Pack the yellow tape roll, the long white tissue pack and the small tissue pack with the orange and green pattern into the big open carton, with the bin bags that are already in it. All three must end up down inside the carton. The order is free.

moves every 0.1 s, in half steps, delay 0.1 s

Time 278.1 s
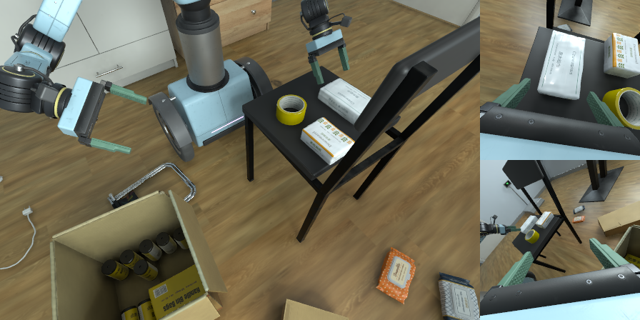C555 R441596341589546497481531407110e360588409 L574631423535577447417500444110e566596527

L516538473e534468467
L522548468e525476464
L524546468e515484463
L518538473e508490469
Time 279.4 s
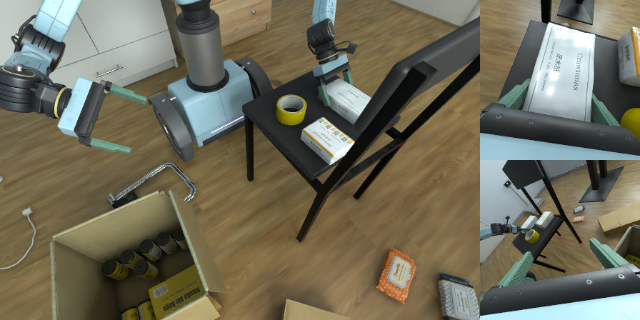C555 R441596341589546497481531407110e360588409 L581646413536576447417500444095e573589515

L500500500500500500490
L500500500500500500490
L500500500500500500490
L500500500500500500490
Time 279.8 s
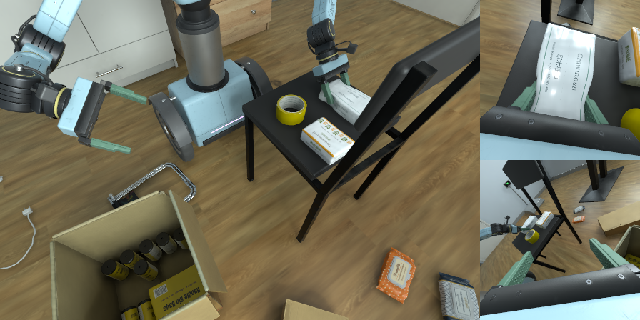C555 R441596341589546497481531407110e360588409 L581646413536576447417500444074e573589515

L500502500500500500490
L500502500500500500490
L500500500500500500490
L500500500500500500490
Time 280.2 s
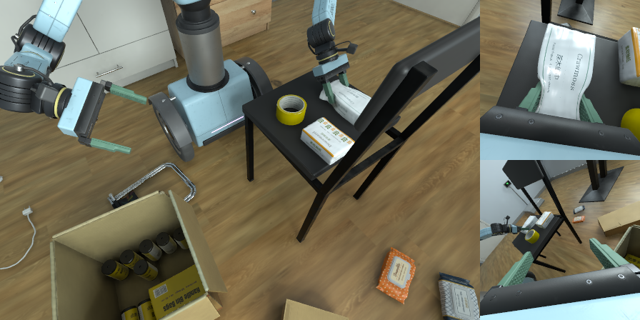C555 R441596341589546497481531407110e360588409 L581646413536576447417500444060e573589515

L500500500500500500490
L500500500500500500490
L500500500500500500490
L500500500500500500490
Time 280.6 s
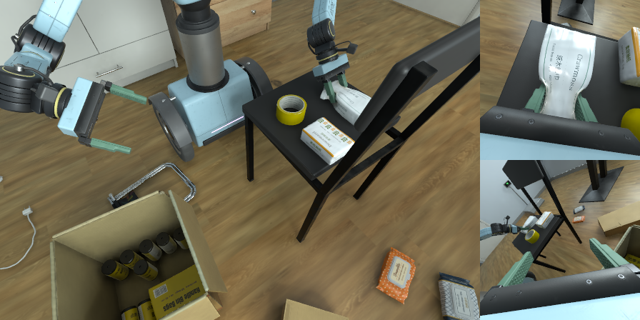C555 R441596341589546497481531407110e360588409 L581646413536577447417501444048e573589515

L500504502500498500490
L500504502500500500490
L502504500502500500490
L502504502502500500490
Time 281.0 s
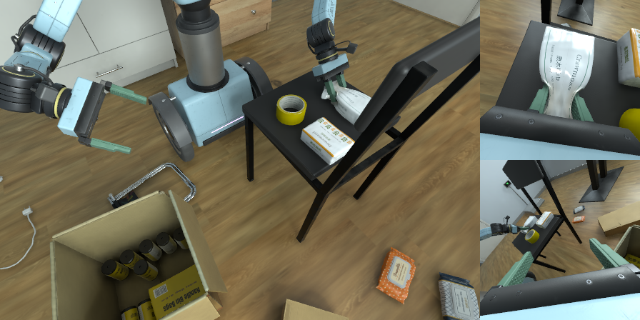C555 R441596341589546497481531407110e360588409 L580646413536576446417500444039e573589515

L502502502500500500490
L500500500500500500490
L500500500500500500490
L500502500500500498490
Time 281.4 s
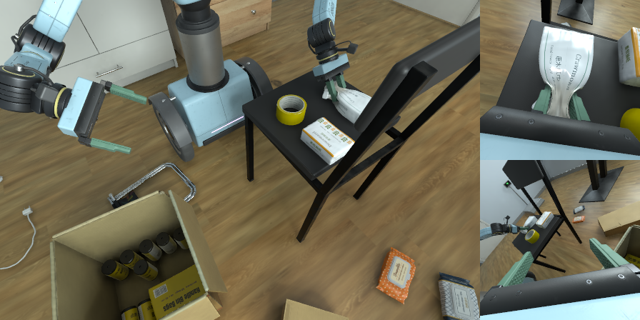C555 R441596341589546497481531407110e360588409 L581646413536577447417500444031e573589515

L500502500500500498490
L500502500500498500490
L500500500500498500490
L500500500500500500490
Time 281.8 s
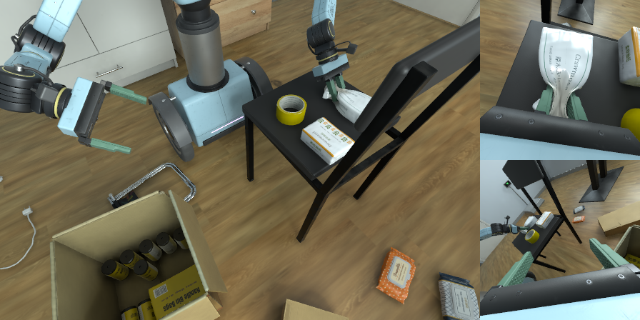C555 R441596341589546497481531407110e360588409 L581646413536577447417501444026e573589514

L500500500500500500490
L502500500500500500490
L500500500498500500490
L500500500498500500490
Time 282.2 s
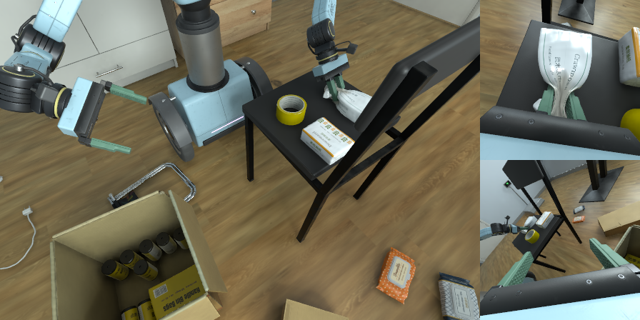C555 R441596341589546497481531407110e360588409 L581646413536577447417501444022e573589514

L500500500500500500490
hold
L500502500
hold
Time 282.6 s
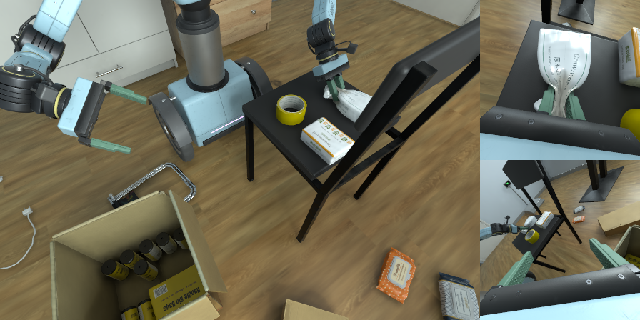C555 R441596341589546497481531407110e360588409 L581646413536577447417500444021e573589515

hold
hold
hold
hold
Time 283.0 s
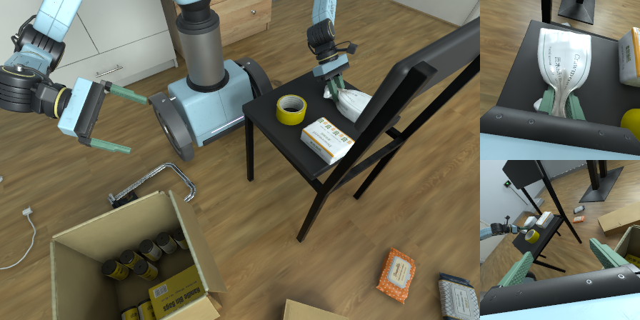C555 R441596341589546497481531407110e360588409 L581646413536577447417500444021e573589515

hold
hold
hold
hold
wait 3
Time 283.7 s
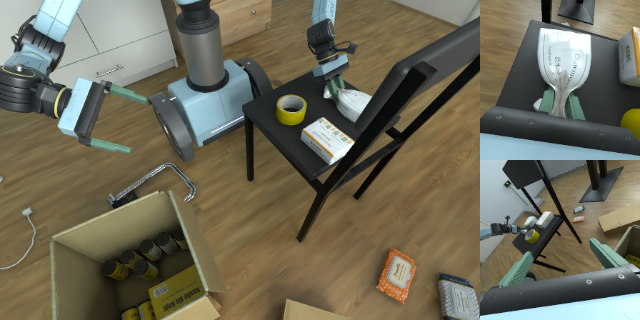C555 R441596341589546497481531407110e360588409 L581646413536577447417500444021e573589515

hold
hold
hold
hold
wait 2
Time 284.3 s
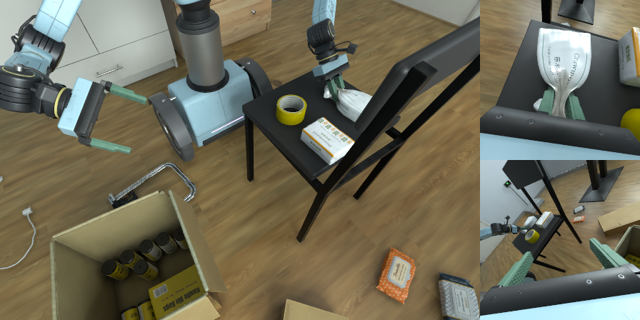C555 R441596341589546497481531407110e360588409 L581646413536577447417500444021e573589515

hold
hold
hold
hold
